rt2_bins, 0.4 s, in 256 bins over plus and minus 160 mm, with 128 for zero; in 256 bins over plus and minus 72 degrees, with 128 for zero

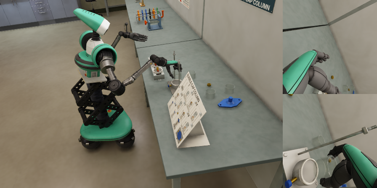R 502 -553 925, 29 -36 -88, 95 24 21, 64, tips 16 6 124, 24 83 125, 6 85 125, -10 42 56, -22 42 51. L 566 115 999, 25 -97 4, -89 -21 41, 96, tips 15 12 123, 21 -106 124, 4 -106 125, -13 -107 122, -28 -104 102. Base. Camera -266 -1688 1740, 31 75 -58, 89 -45 -11

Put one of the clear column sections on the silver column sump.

0 128 128 120 128 128 128 124 128 128 128 128 128 128 128 128 128 128 128 128 128 128 128 128 128 128 128 128 128 0 128 128 128 128 128 128 128 128 128 128 128 128 128 128 128 128 128 128
